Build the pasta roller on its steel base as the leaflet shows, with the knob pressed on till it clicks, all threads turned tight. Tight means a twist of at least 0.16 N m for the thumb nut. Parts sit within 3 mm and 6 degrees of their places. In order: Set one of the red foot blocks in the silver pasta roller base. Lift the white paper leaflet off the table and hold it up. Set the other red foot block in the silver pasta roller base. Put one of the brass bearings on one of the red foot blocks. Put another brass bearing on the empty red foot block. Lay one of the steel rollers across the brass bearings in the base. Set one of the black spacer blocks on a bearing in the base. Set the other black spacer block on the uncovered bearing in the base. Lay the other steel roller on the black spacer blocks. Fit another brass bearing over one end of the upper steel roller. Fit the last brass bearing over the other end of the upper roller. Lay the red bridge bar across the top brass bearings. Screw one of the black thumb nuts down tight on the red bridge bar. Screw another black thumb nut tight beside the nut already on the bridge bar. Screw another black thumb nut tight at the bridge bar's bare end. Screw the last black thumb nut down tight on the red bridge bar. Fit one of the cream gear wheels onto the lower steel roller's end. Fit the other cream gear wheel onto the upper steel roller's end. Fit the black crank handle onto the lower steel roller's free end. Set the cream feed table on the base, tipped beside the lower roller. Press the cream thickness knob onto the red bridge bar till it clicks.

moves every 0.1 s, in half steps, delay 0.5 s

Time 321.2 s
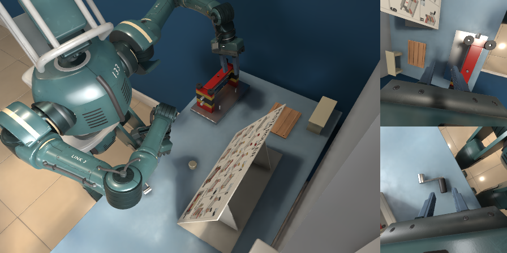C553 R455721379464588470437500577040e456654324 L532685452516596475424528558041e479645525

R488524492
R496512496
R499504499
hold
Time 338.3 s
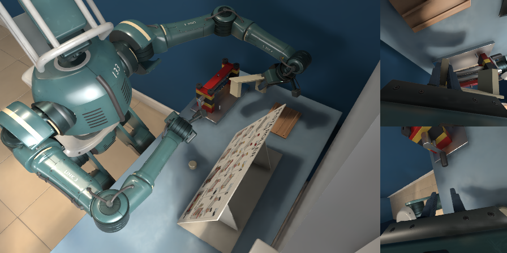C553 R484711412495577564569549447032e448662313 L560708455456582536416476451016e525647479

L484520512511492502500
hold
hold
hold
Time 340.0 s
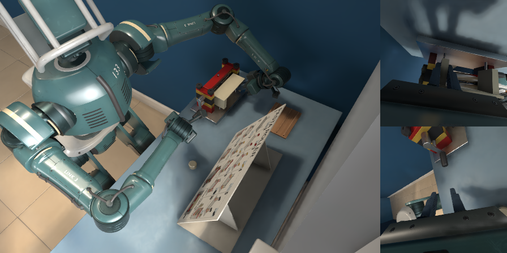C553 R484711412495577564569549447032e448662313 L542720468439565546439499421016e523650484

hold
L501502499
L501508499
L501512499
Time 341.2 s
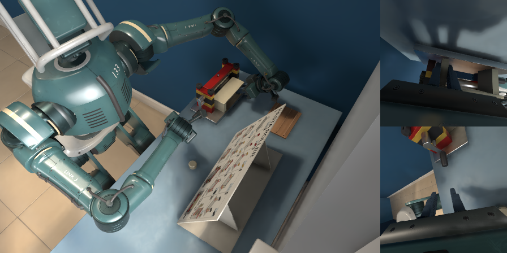C553 R484711412495577564569549447032e448662313 L541725468440565546439499421016e524652483

hold
hold
R494494489 L507490495
R486484468 L523474483
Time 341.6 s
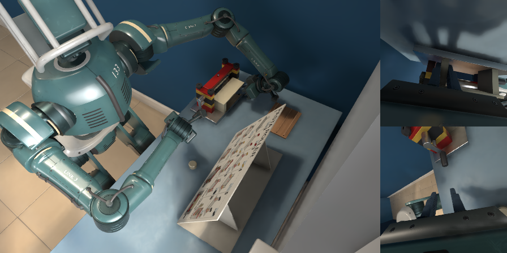C553 R484711412495577564569549447032e448662313 L542726468440565546439499421022e524652483

R474472445 L533454463494502500511
R465464425 L535436446489506501500
R459460414 L528426436483512501518
R456460412 L520422430477514501500
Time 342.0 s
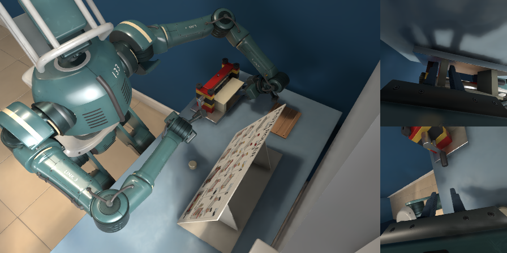C553 R484711411494577564569549447032e447662312 L542725468440565546439499421027e524652482

R457458410 L517422427475516501500e508444467
R457458410 L515424427472518502500e505436464
R457460410 L512424427472518502500e503446467
R458460412 L512426430472520502500e500452467
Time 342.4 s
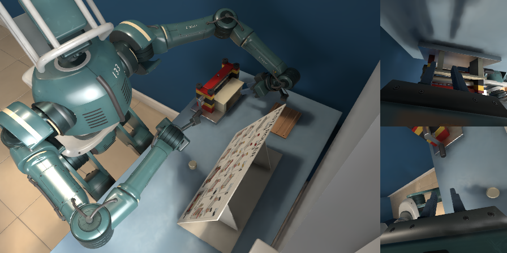C553 R477704396495577564569549447032e436658299 L549712457442569543435493424046e526648477

R458460412 L512426430470522500500e500458467
R457460413 L512430430470522497500e498464469
R463464424 L512432433470522497500e497464468
R471474442 L512434436472522499500e495464463
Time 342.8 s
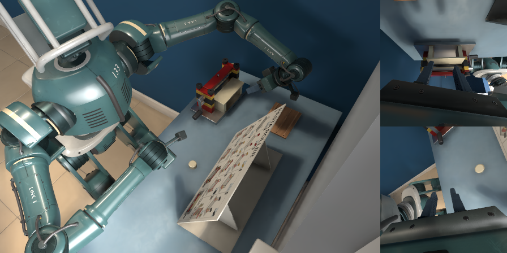C553 R466693374495577564569549446032e417654287 L553693439447577534425475439048e527636470

R484484464 L509436436473524497500e494466462
R495492485 L508436434473524494500e494470465
R500498497 L505438432473524494500e492472464
L499444429473524494500
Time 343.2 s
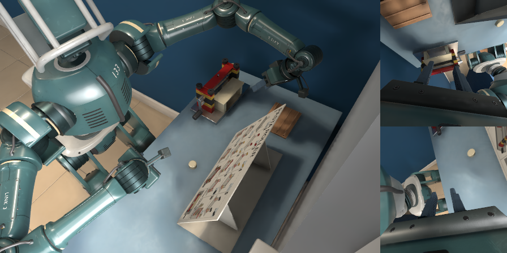C553 R457685356495577564569549446032e398650281 L556677423453585524415465460048e527627462

L479460433474524493500
L452480443474526493500
L428496457475526491500
L416502468475526491500
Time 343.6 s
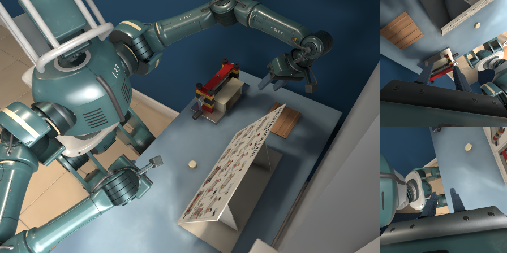C553 R456684353495577564569550447032e394649281 L557665411459590515409462481048e525620454

L409502472475526491500
L407502475477526490500e488492549
L404502478477526490500e487490542
L401502478477526490500
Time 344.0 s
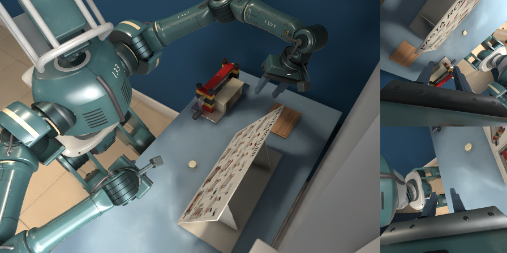C553 R456684353494577564568550447032e394649281 L547659398467594505406467506048e524617457

L398506478480526490500
L397512477481524488500
L404528478481522488500
L414552482484522488500
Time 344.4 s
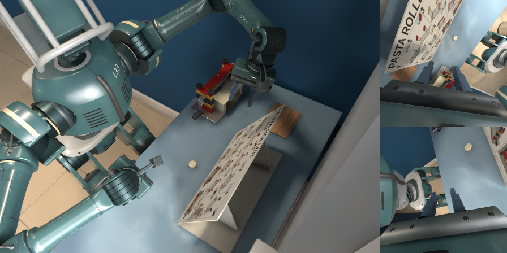C553 R456684353494577564568550447032e394649281 L524659391476597492408480534048e521615467

R500500500 L434576487488516492500e507510490
L456594490493510496500e512518487
L478604494496506499500e516528485
L493606499
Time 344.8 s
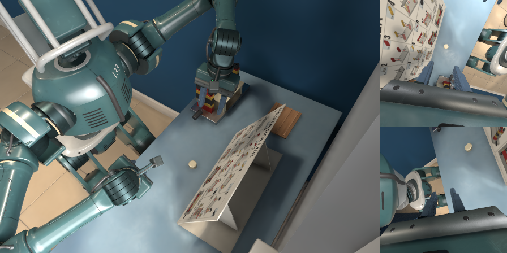C553 R456684353494577564568550447032e394649281 L505662387482597483414493550048e520615471

L497606500
L499608501
L500606500e517540475
L499604499e515540468
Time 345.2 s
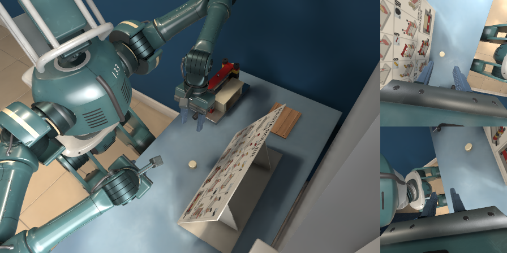C553 R456684353494577564568550447032e394649281 L495682384485597479418500558048e523619468

L498590496e512538465
L497570495e510532474
L497544497e505520480
L499518499e503508494
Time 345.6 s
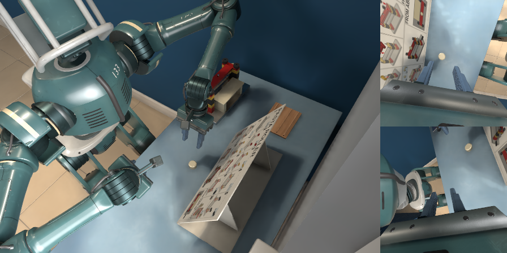C553 R456684353494577564568550447032e394649281 L494708384485597479418500558048e527628463

hold
hold
hold
hold
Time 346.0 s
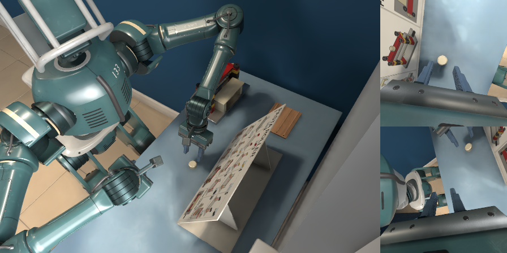C553 R456684353494577564568550447032e394649281 L494722383485597479418500558048e529635456

L501514496
L502528491
L498536490
L495536490
L495530493
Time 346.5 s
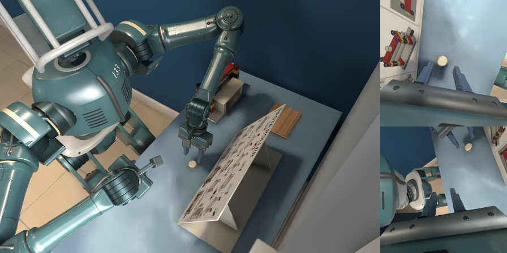C553 R456684353494577564568550447032e394649281 L494722383485597479418500558048e529635456

L498522496
L499512499
L499504499
hold
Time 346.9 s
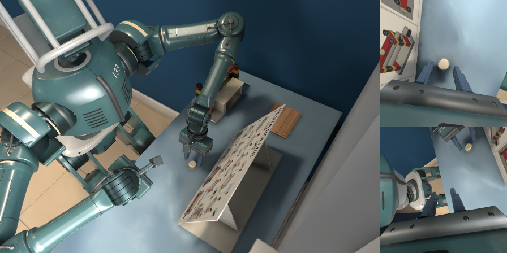C553 R456684353494577564568550447032e394649281 L493730381485597479418500558048e530639452

L500500500500500500469
hold
hold
hold
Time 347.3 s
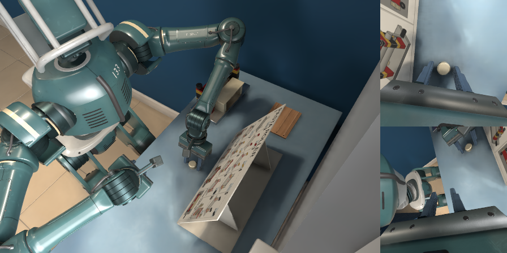C553 R456684353494577564568550447032e394649281 L493732381485597479418500558048e530641450

hold
hold
hold
hold
L503478508500504500500
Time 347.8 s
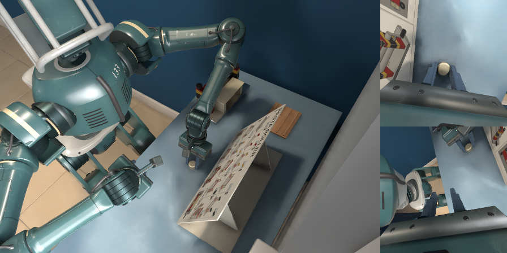C553 R456684353494577564568550447032e394649281 L493732381485597479418500558029e530641450

L507454519500510497500
L514438542501522496500e492456554
L520432564504532496500
L524432575504542496500
L523432580504548496500e474496603
L524432581504552496500e469508601
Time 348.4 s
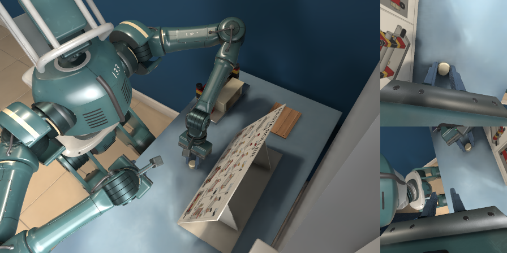C553 R456684353494577564568550447032e394649281 L493729382485597479420501559029e530639454

L526434582504556496500e462502593
L527438584505558497500
L529442588506560500500
L529452593506560500500
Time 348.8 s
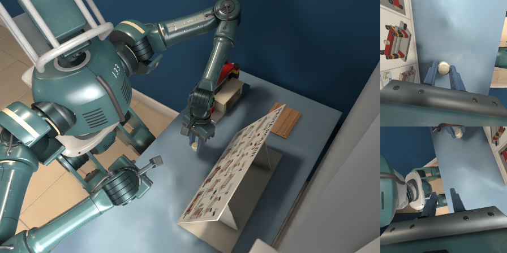C553 R456684353494577564568550447032e394649281 L498714396484598484438503578029e525632474

L531460598504560501500
L534470600504558504500
L535480602504556504500
L534490603504554504500
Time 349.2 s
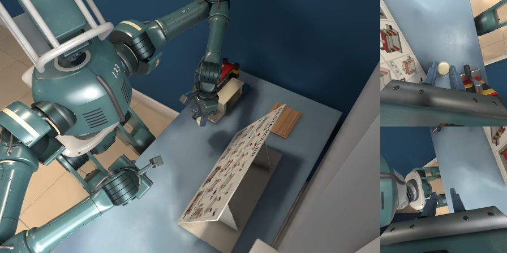C553 R456684353494577564568550447032e394649281 L503700414483598493476502597029e516635494

L535496604504552504500
L534502603505546507500
L532506596503538505500e451542531
L525516571502524504500
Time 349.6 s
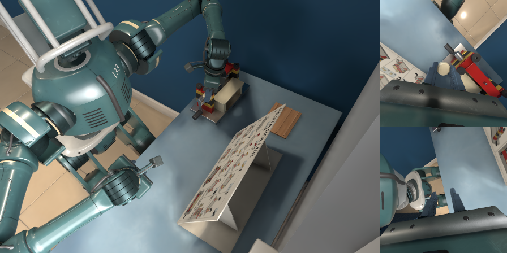C553 R456684353494577564568550447032e394649281 L511691438481598504525501597029e505644509

L515522543503512503500
L507516519
hold
hold
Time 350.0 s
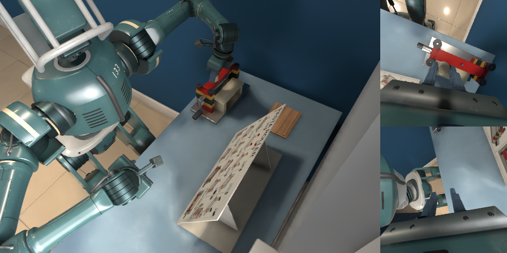C553 R456684353494577564568550447032e394649281 L517691458480597512553501585029e493654517

L501500501
L501500501500502500500
hold
L500500500500500500500
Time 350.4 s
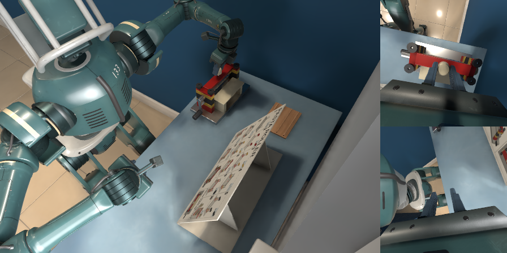C553 R456684353494577564568550447032e394649281 L520694466480597514560501580029e490656519

L500502500
L499506501
L500512503
L501512501501500499500e497488503
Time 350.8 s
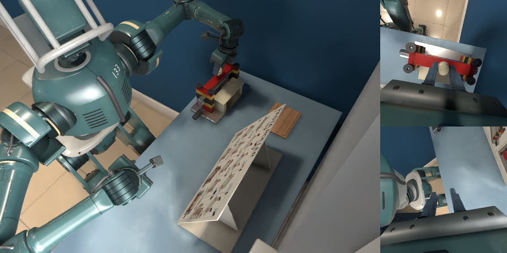C553 R456684353494577564568550447032e394649281 L520694466480597515561501579029e490656519

L501510501
L500510500
L500510500
L500510500
L500510500
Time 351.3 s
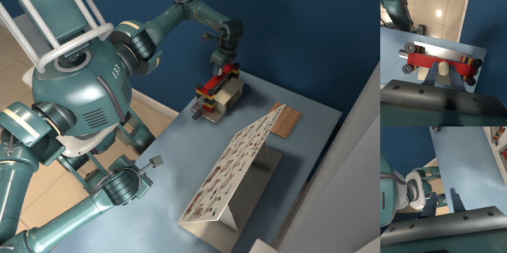C553 R456684353494577564568550447032e394649281 L520697466480597515561500579029e490655519

hold
L500502500
hold
hold
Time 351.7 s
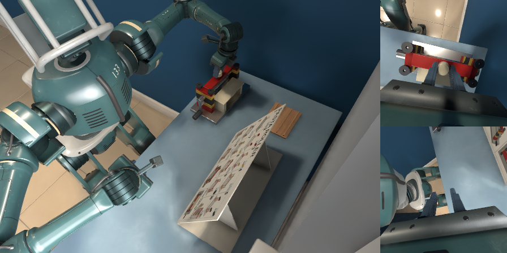C553 R456684353494577564568550447032e394649281 L520699466480597515561500579029e489654519

L500504500
L500508500
L500512500
L500516500
L500522500
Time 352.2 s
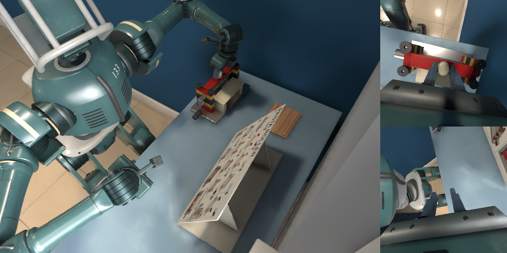C553 R456684353494577564568550447032e394649281 L520700466480597515561500579029e489654520

L500528500
L500530500
L500530500
hold
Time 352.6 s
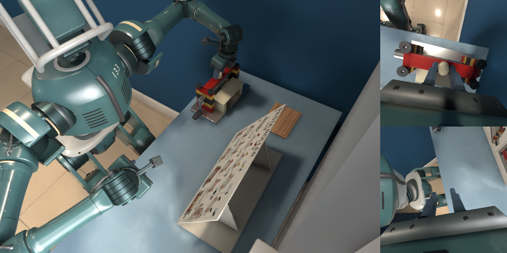C553 R456684353495577564569550447032e394649281 L520700466481597516561499579029e490654519

hold
L500520500
L500512500
L500504500
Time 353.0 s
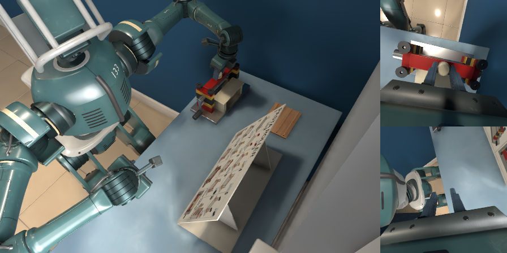C553 R455684353495577564569549447032e394649281 L520701466480597516561500579029e490654519

L500498500
L500496500
hold
hold
L500496500
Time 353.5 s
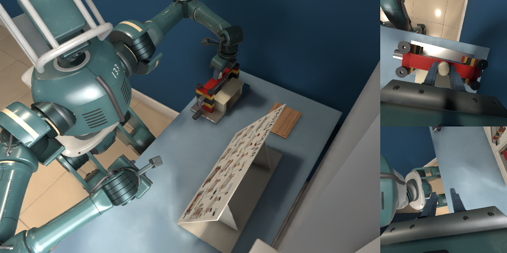C553 R456684353494577564568550447032e394649281 L520701466480597515561500579029e489654520

L500494500
hold
hold
L500496500
L500498500500500500510
L500498500500500500509
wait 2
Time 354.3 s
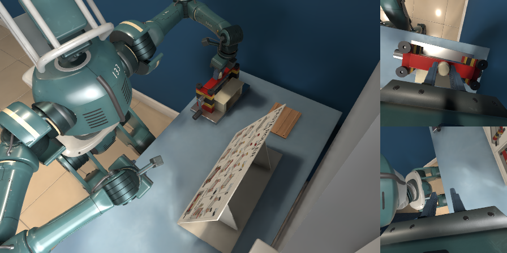C553 R456684353494577564568550447032e394649281 L520701466480597515561500579029e489654520

L501498499
L504476496
L508454494500496500500
L507454498505476497500
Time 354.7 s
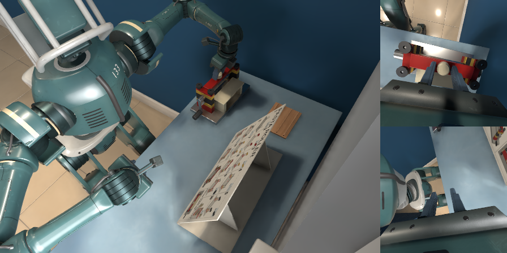C553 R456684353494577564568550447032e394649281 L520700466480597515561500579038e489654520

L503466505510454492511
L500476508512442489500
L499482507514436491520e499486504
L499484507514436491500e496482504
L499486507514436491512e496488504
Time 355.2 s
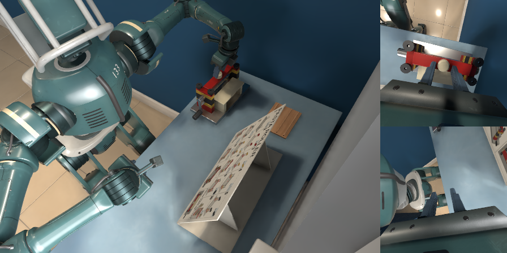C553 R456684353494577564568550447032e394649281 L522694465480597515558499582038e491653519

L499486510512436489500e493488505
Re501498499 L499486510512436489511e490484505
Re501500499 L499486507512436489500e493484505
L497488506514436491512e495488503
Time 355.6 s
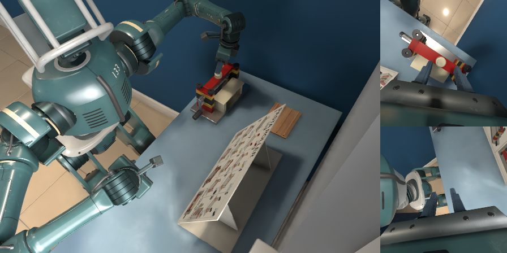C553 R456684353494577564568550447032e394649281 L522689467480597515516488598059e491651519

Re501498499 L499488507514436491500e495488503
Re501500499 L499488507512438489512e492488503
L498490509512438489500e490488502
L498488509514436491500e492490503
